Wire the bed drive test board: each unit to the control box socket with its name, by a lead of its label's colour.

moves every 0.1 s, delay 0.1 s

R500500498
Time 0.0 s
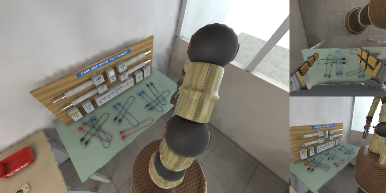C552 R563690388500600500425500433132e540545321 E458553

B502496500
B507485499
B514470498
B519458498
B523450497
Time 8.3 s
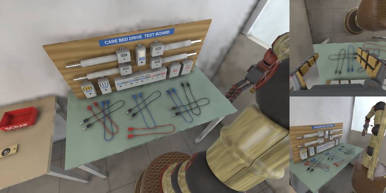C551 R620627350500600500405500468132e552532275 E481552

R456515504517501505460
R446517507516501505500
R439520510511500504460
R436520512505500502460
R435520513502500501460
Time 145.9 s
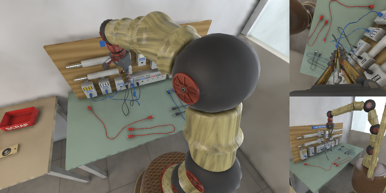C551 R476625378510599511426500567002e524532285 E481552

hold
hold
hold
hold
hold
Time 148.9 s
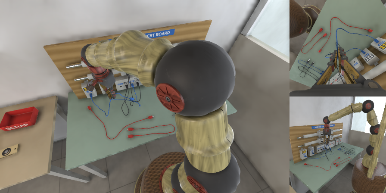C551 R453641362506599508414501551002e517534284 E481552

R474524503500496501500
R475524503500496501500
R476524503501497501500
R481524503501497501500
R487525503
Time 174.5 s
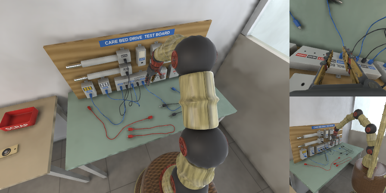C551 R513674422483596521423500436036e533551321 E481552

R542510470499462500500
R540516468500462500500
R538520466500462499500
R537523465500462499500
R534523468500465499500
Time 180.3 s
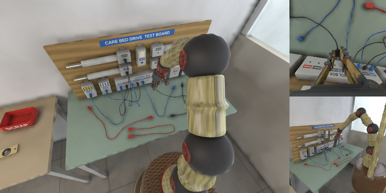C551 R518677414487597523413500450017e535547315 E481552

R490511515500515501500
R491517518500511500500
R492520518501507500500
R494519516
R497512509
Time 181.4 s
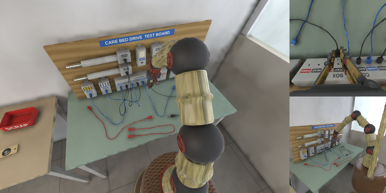C551 R512686424492596525405500469017e529555326 E481552

R497500511504499502500
R496500512
R496501511502500501500
R496500512
R495500514501500500500
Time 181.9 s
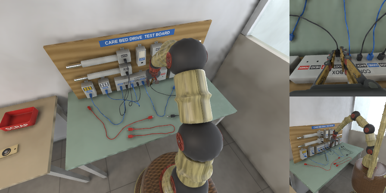C551 R511686430490595529405499468017e529556328 E481552

R495500515
R494499517
R494500518
R494500520
R495500515
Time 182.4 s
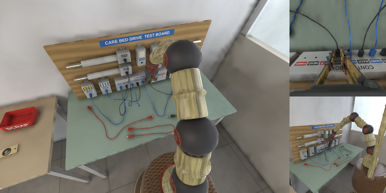C551 R508686437491596527405499468018e528560333 E481552

R497500510
R499500504
R501500498
R501500497
hold
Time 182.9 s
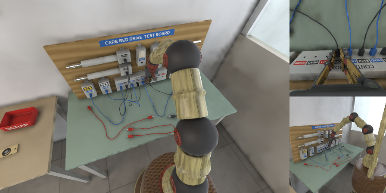C551 R508686436490596528405500468017e528560333 E481552

hold
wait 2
R501500498501500500519
hold
R500500498
R500500499
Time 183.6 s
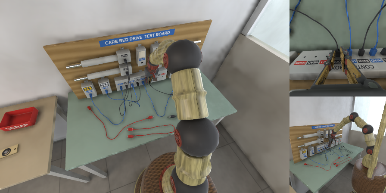C551 R509686436490595529405500468020e528559332 E481552

hold
hold
hold
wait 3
R503487493498500500500
R506475487496501499500
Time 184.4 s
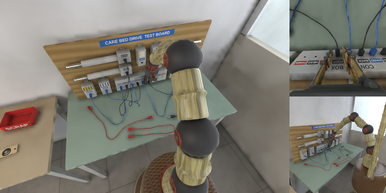C551 R508686436490595529405500468036e528559332 E481552

R511473482496505499500
R516485480497508499500
R526493484499512499500
R536496489500516500500
R545498497500518500500
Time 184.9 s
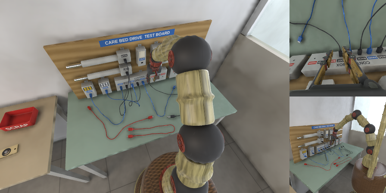C551 R515677428494597526402500478036e531552324 E481552

R549500505500519500500
R550501509499519500500
R550503509500519500500
R549507507500518499500
R547513504500518499500
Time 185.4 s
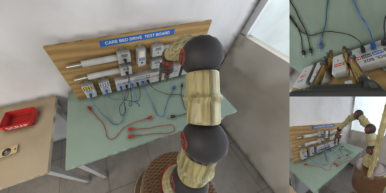C551 R537676430501597526400499508036e538553325 E481552

R544522502500518499500
R540529501500518499500
R529534502500513499500
R518533504501508499500
R508522502
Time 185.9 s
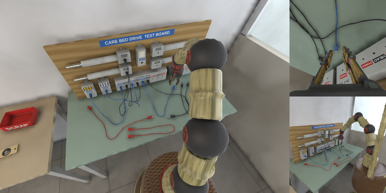C551 R559686432509597523408500539036e545559332 E481552

R502508500
hold
R499500499500500500500
hold
hold
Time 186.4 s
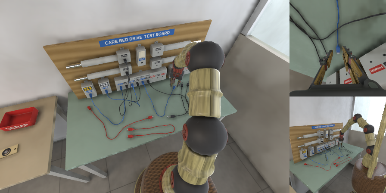C551 R562693433511597524410500543036e546562335 E481552

hold
R501510501
R502519503
R502524504
R502520505
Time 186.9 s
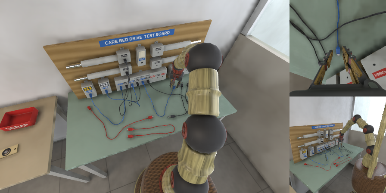C551 R563698434511597523410500543036e547565337 E481552

R502518503
R502515502
R501509501
hold
hold
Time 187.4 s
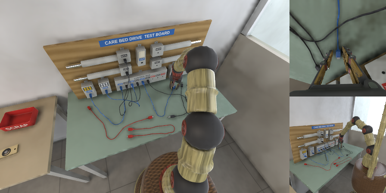C551 R564705436511597523410500543036e547570341 E481552

R500501499500500500464
R500501499
hold
hold
hold
hold
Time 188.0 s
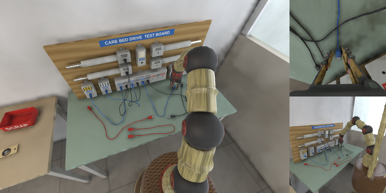C551 R564706436511597523410500543030e548570341 E481552

hold
hold
hold
hold
hold
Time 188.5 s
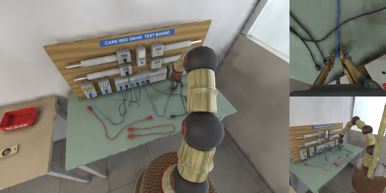C551 R564706436511597523410500543017e548570341 E481552

hold
R496486493
R491471487500499500500
R484459483501496500500
R477458481500492500500
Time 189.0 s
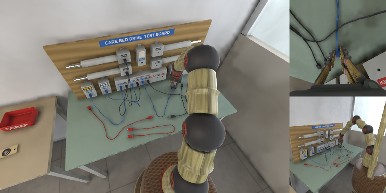C552 R562700433511597524409500542017e546566337 E481552

R471458480499489500500
R468458480499488500500
R467460478499487500500
R466461476499486501500
R466462474499486501500
